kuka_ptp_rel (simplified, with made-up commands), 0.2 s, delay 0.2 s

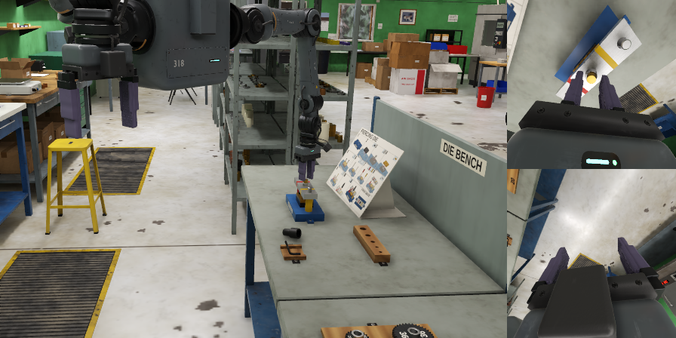R joints 2 127 -6 115 -70 32 118, 353 -497 561, 0 0 -100, 0 -100 0, 94. L joints 2 97 -88 96 -4 2 -105, 61 624 142, 0 -1 -100, -26 -97 1, 32. Torso joints 708. Base. Camera 1008 -969 730, -58 76 -29, 79 61 3

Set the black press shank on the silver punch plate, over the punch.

L: PTP_REL {A1 -0.20, A2 2.33, A3 -3.10, A4 6.05, A5 9.53, A6 -2.15, A7 0.54}
L: GRIP(51.6)
